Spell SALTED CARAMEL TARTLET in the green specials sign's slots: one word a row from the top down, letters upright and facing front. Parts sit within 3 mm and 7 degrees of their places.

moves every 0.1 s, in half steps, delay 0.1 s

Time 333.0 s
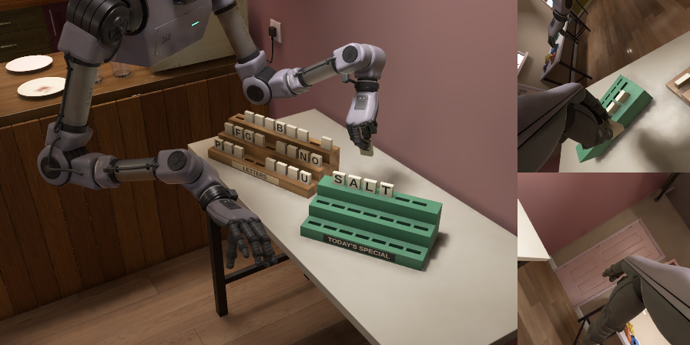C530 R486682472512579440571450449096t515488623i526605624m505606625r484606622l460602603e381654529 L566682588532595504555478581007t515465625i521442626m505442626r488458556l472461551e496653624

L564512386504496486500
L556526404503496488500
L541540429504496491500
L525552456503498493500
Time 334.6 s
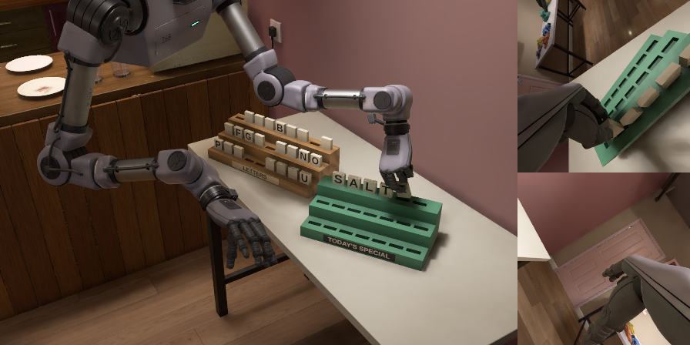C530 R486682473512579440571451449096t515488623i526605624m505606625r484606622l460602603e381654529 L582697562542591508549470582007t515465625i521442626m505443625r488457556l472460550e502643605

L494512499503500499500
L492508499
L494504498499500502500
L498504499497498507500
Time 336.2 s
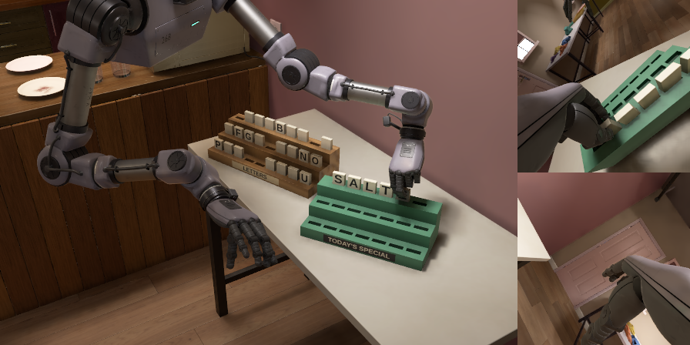C530 R486682473512579440571451449096t515488623i526605624m505606625r484606622l460602603e381654529 L584702563516599502551490585009t515466625i521442625m505442625r488457556l472460550e519633607

Lt500501500i500499500m500499500
Li500499500m500499500
Lt500503500i500497500m500497500
Lt500504500i500496500m500496500
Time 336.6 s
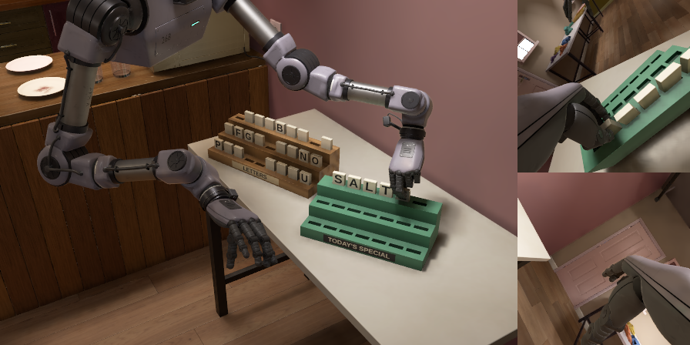C530 R486682473512579440571451449096t515488623i526605624m505606625r484606622l460602603e381654529 L584702563516599502551490585013t515468625i522440626m505440625r488457556l472460550e519633607

Lt500502500m500497500r500502503l500501503
Li500499500m500499500r500501505l500501504
L499498502t500499500r500501505l500501505
L498490504500496500500r500501506l500501505
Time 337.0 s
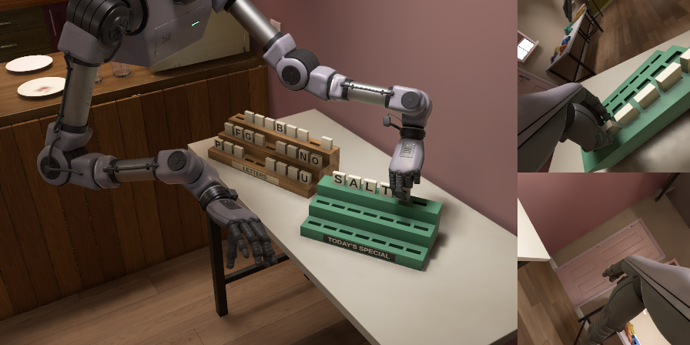C530 R486682473512579440571451449096t515488623i526605624m505606625r484606622l460602603e381654529 L584702563516599502551490585018t515470625i522437626m505437625r488458560l473461554e518633607

L495478507500492500500l500501504
L488466519499482502500r500501504l500501503
L479460534498468504500
L466468555498448506500
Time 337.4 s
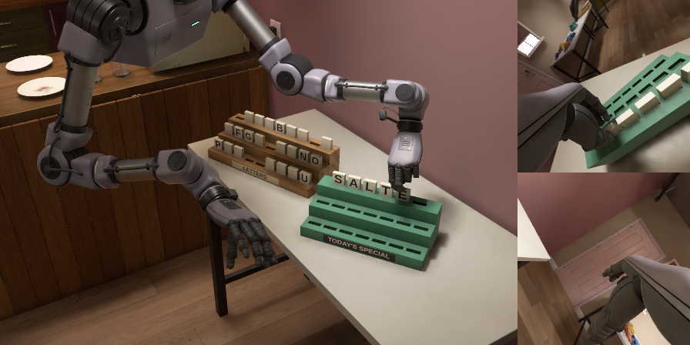C530 R486682472512579440571451449096t515488623i526605624m505606625r484606622l460602603e381654529 L581695567515599504540490591017t515469625i522437626m505438625r489460565l473462559e512641612

L455478570497432507500
L445490583497420507500
L439496591498410506500
L435502596500406504500
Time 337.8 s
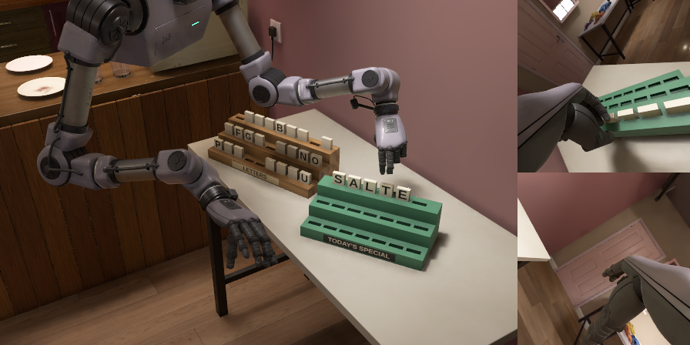C530 R486682473512579440571451449096t515488623i526605624m505606625r484606622l460602603e381654529 L571692583508599508488493599017t515469625i522437626m505438625r489460566l473462559e492655628

L437502597503406503500
L439500596506406502500
L439500596508406501500
L438502595509406499500
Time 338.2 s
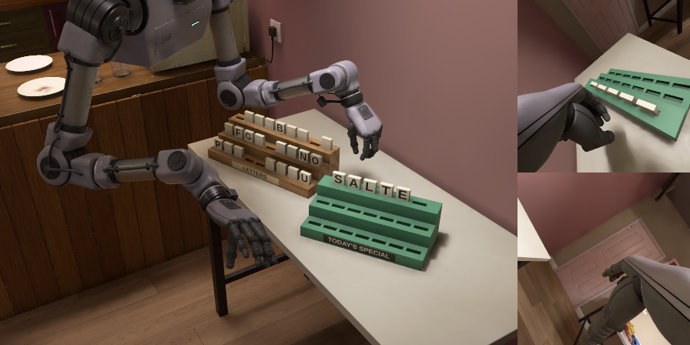C530 R486682473512579440571451449096t515488623i526605624m505606625r484606622l460602603e381654529 L558692603499599513430490570017t515469625i522437626m505438625r489460566l473462559e469660639

L438502595512406498500
L438502595514406497500
L438502595517408496500
L437502597519406495500
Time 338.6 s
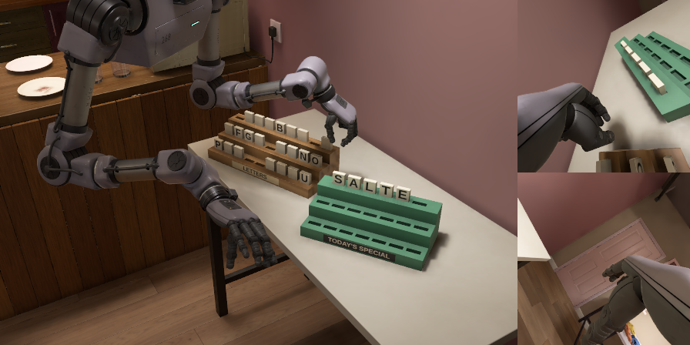C530 R486682472512579440571451449096t515488623i526605624m505606625r484606622l460602603e381654529 L545692622490598517401488512017t515469625i522437626m505438625r489460566l473462559e450659640

L438502595522408494500
L438502593525410493500
L442504590525414493500
L452510577522424494500
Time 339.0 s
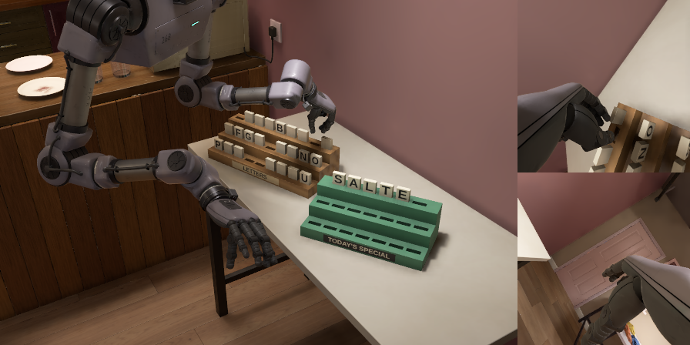C530 R486682472512579440571451449096t515488623i526605624m505606625r484606622l460602603e381654529 L532692642482596522414496450017t515469625i522437626m505438625r489460566l473462559e442658642

L463518560519440495500
L474522541515458496500
L482522527512474498500
L489516515506488501500
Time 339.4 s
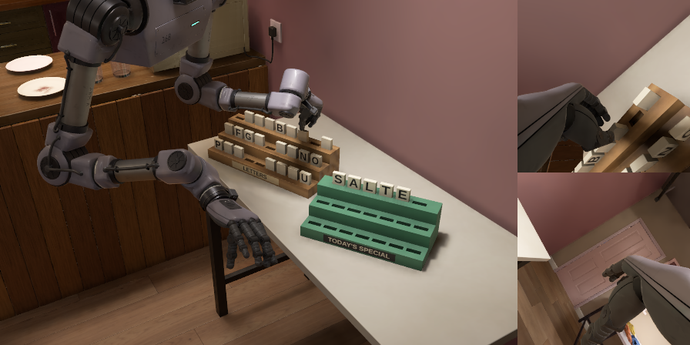C530 R486682473512579440571451449096t515488623i526605624m505606625r484606622l460602603e381654529 L525696651478594525434505425017t515469625i522437626m505438625r489460566l473462559e443658646

L497510507502496501500
hold
hold
hold
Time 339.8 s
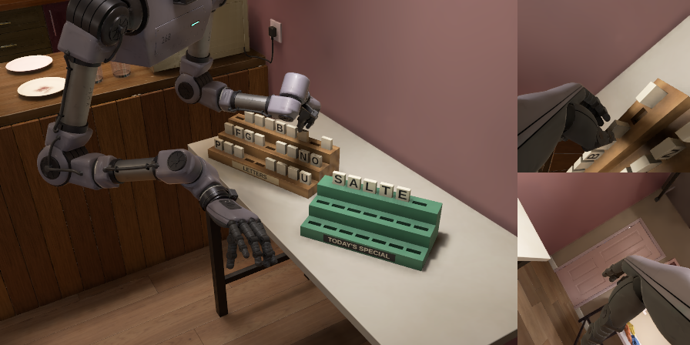C530 R486682473512579440571451449096t515488623i526605624m505606625r484606622l460602603e381654529 L525697652477594526436505424017t515469625i522437626m505438625r489460566l473462559e443657647

L501512498
L499522497
L498528499
L500524500
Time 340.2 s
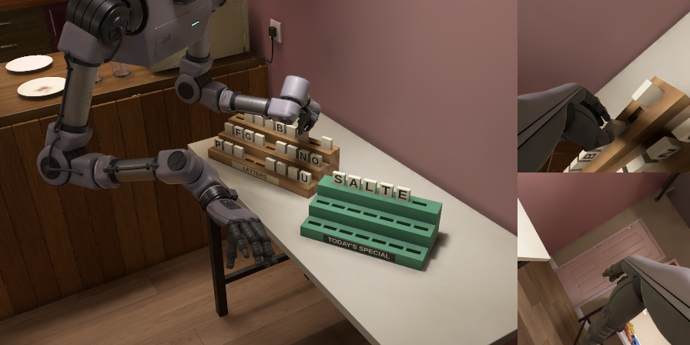C530 R486682473512579440571451449096t515488623i526605624m505606625r484606622l460602603e381654529 L525701652477594526436505424017t515469625i522437626m505438625r489460566l473462559e443657646

L500514500
hold
hold
hold
Lt500496500i500502500m500502500
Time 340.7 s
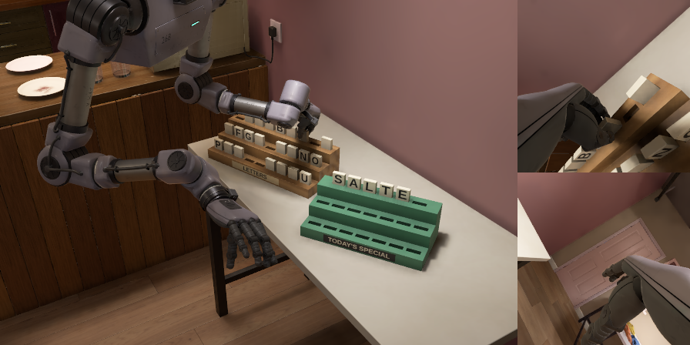C530 R486682473512579440571451449096t515488623i526605624m505606625r484606622l460602603e381654529 L525703652477594526436505424017t515469625i522437626m505438625r489460566l473462559e442657646

Lt500493500i499506500m500505500
Lt500493500m500505500
Lt500493500i499506500m500505500
Lt500495498i500503499m500502499
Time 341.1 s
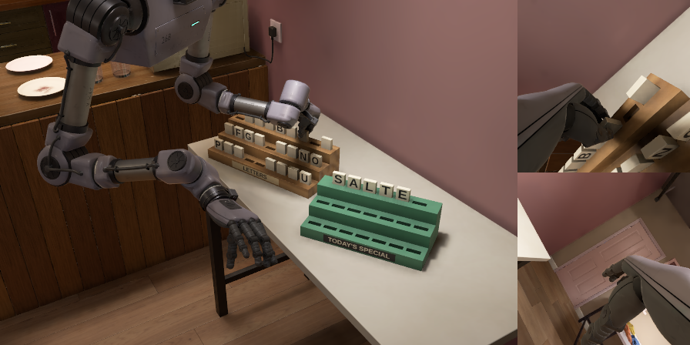C530 R486682473512579440571451449096t515488623i526605624m505606625r484606622l460602603e381654529 L525703652477594526436505424009t515465626i521441626m505441626r489460566l473462559e442657646

Lt501490496i500504498m500503498r500500498l500500499
L500500500t501487495i500505497m500505497r500500497l500500497
L500490500r500500497
L501476498t501489497i500506498r500500497l500500498
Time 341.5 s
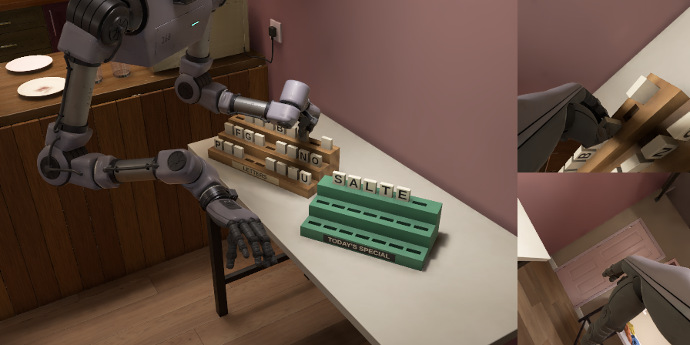C530 R486682473512579440571451449096t515488623i526605624m505606625r484606622l460602603e381654529 L525702652477594526436505424007t515464625i521441625m505441625r489460563l473462557e442657646

L504458495498504499500r500500497l500500498
L509444489496510498500
L521434472492526499500t502489496r500499497l500500498
L530436454489542500500
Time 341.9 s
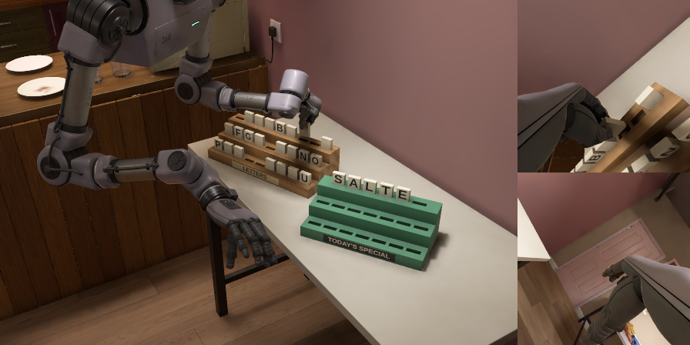C530 R486683473512579440571451449096t515488623i526605624m505606625r484606622l460602603e381654529 L527692649480595525429503429007t515464625i521441625m505441625r488459560l473462554e442658644

L544446434485560500500r500499497l500499498
L554460419482576497500
L564476406483588495500
L566490402485592494500r500499499l500499498
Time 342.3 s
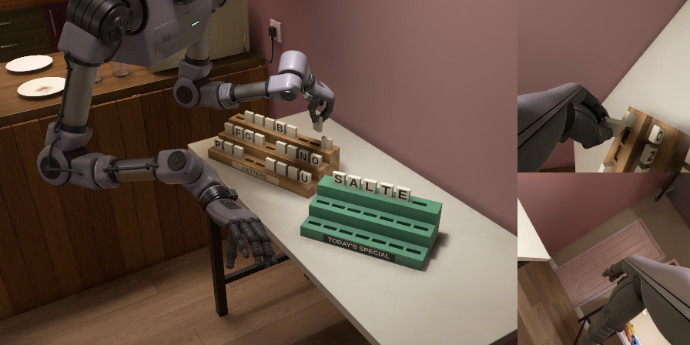C530 R486682473512579440571451449096t515488623i526605624m505606625r484606622l460602603e381654529 L538683633492597521404499472007t515464624i521441625m505442625r488458557l473461553e443658636

L570498397488596493500
L568500401491596490500
L569502399497598488500
L570502397499598487500
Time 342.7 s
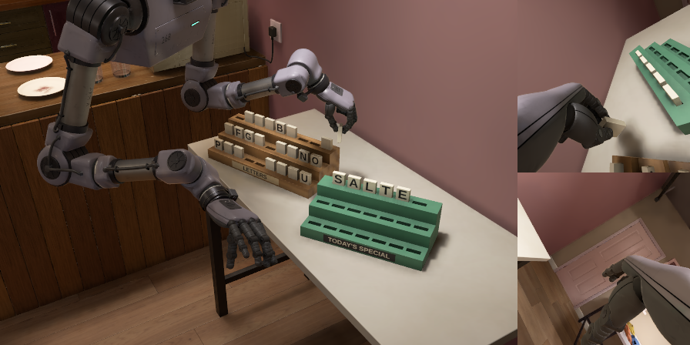C530 R486683473512579440571451449096t515488623i526605624m505606625r484606622l460602603e381654529 L553682612511598515408504539007t515464624i521441625m505442625r488457556l472460551e452659634

L569502399504596486500
L569502399509596484500
L570502397514596482500
L570502397519594482500
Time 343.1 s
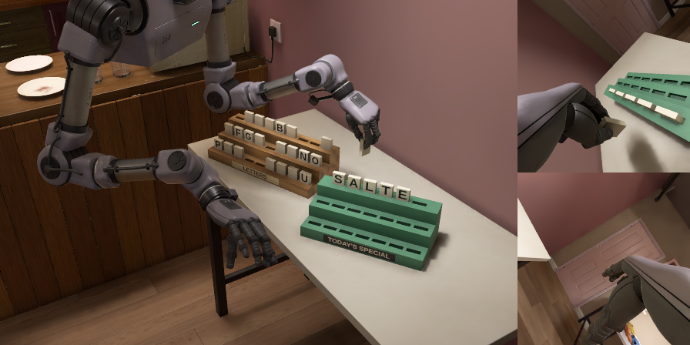C530 R486682473512579440571451449096t515488623i526605624m505606625r484606622l460602603e381654529 L567683592530595509453507588007t515464624i521441625m505442625r488457556l472460551e470660631

L569502399523592482500
L567504398526590481500
L566506402528586479500
L563512409531580478500
